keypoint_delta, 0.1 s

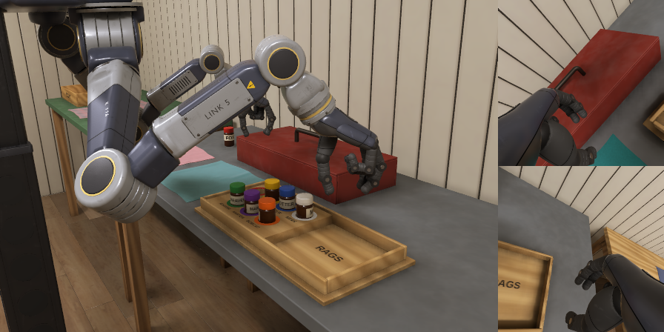R 150 272 702, 0 100 0, 98 0 18, 42, tips 15 18 124, 24 75 125, 6 76 125, -10 40 66, -21 39 60. L 10 321 1279, 0 100 -1, -96 0 -29, 45, tips 15 -17 124, 24 -77 126, 7 -77 125, -10 -40 66, -21 -39 60. Base. Camera 474, -1 32 95, 100 4 0

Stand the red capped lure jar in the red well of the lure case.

R500500500t500500500i500500500m500500500r500500500l499500499 L487500552497499496502499508t500500500i500500500r500500500l500500500 B500500500
